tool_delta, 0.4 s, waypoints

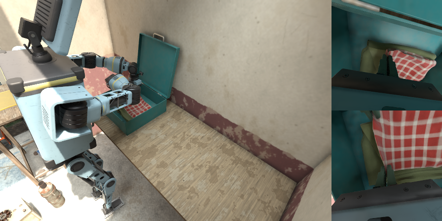R -311 841 1060, 18 96 22, 71 3 -71, 5. L -218 836 1154, 4 99 -9, 69 -9 -72, 4. Base. Camera 924, 1 66 75, 100 -2 0

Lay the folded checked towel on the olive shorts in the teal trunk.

R495484519501500500502 L500481518499500500496 B500500500
